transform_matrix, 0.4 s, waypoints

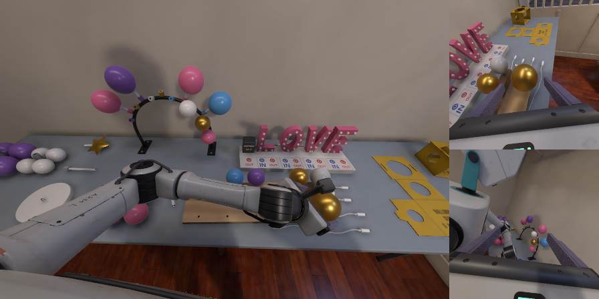R 241 -209 511, 40 92 -7, 90 -37 25, 128. L 395 -235 148, 38 -66 -64, -87 -50 0, 108. Base. Head 9 45. Camera 150 13 595, 70 11 -71, 16 -99 0
right matrix: -0.200 0.896 0.397 0.241 0.161 -0.370 0.915 -0.209 0.966 0.247 -0.070 0.511; gripper: 0.128
left matrix: 0.316 -0.868 0.384 0.395 -0.558 -0.497 -0.664 -0.235 0.767 -0.005 -0.641 0.148; gripper: 0.108
base: 0.000 0.000 0.000
head: 0.157 0.787

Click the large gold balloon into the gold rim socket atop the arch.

right matrix: -0.200 0.896 0.397 0.241 0.161 -0.370 0.915 -0.210 0.966 0.247 -0.070 0.511
left matrix: 0.318 -0.867 0.382 0.426 -0.558 -0.498 -0.664 -0.289 0.767 -0.002 -0.642 0.096
